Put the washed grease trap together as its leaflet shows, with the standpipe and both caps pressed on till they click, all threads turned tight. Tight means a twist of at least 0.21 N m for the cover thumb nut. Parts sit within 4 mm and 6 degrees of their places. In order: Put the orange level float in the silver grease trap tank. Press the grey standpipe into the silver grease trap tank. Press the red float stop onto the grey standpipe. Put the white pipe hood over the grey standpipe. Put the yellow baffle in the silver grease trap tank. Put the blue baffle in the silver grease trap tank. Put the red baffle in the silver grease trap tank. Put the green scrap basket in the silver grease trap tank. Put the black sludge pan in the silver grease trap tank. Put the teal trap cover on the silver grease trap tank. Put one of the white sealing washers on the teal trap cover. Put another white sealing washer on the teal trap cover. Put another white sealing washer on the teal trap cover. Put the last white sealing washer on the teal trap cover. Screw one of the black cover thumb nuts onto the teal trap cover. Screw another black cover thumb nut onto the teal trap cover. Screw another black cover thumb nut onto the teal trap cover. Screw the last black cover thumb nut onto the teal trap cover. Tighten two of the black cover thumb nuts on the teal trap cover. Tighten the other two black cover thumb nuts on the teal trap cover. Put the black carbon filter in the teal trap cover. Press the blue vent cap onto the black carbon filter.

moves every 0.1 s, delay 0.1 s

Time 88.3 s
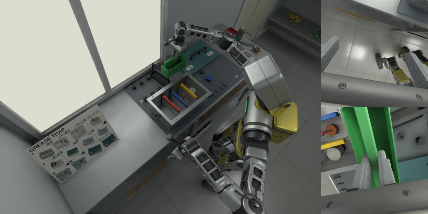C559 R521729474492599493432500574013e596695480 L522742328483595526569493572110e574682256

R482496457500467500500e477493475
R484495456500467500500e479496474
R487496454500467500500e479497473
R488496452500467500500e480495470
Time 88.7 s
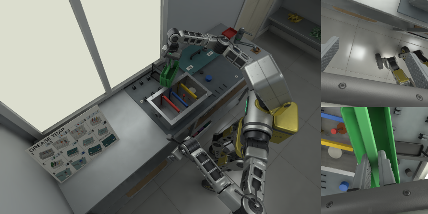C559 R514727455497599490405500532013e585693469 L522742328483595526569493572110e574682256

R490496451500467500500
R492496449500467500500
R493496448500467501500
R495497446500467501500
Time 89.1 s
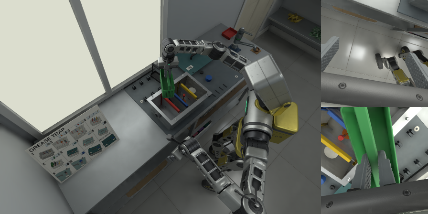C559 R510726433502599490401500483013e577691455 L522742328483595526569493572110e574682256

R497501446500468500500
R499514449500471500500
R499525457500476500500
R500520476499486500500
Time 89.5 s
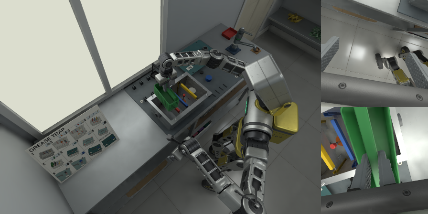C559 R508730410506600492419500441013e571692440 L522742328483595526569493572110e574682256

R500508492499495500500
hold
hold
hold
